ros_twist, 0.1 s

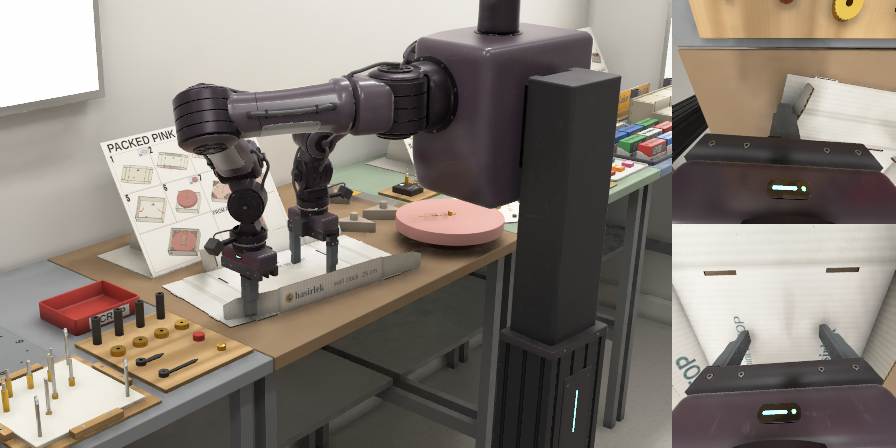R 464 52 15, 0 -1 -100, -100 -2 0, 100. L 356 304 29, -2 1 -100, 100 3 -2, 0. Base. Camera -1011 1344 802, 69 -64 -33, -67 -74 1

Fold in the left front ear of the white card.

right_twist: {linear: {x: 0.001, y: -0.004, z: -0.001}, angular: {x: 0.00, y: 0.00, z: 0.00}}
right_gripper: {position: 0.100}
left_twist: {linear: {x: 0.066, y: -0.201, z: 0.003}, angular: {x: 0.00, y: 0.00, z: 0.00}}
left_gripper: {position: 0.000}
cmd_vel: {linear: {x: 0.000, y: 0.000}, angular: {z: 0.00}}
